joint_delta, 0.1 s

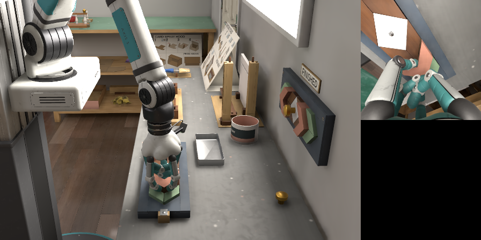R joints 40 31 122 5 24 46, 403 -278 50, 5 0 -100, 0 -100 0, 32, tips 0 -22 147, -21 7 87, 14 21 147, -14 20 147, 15 5 113. Torso joints 717. Base. Camera 437 -1163 622, 1 91 -41, 100 -1 0

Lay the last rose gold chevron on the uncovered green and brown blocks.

R497502497487506512485t500505498i501499504m496496498r504497498l502501496 B500500500
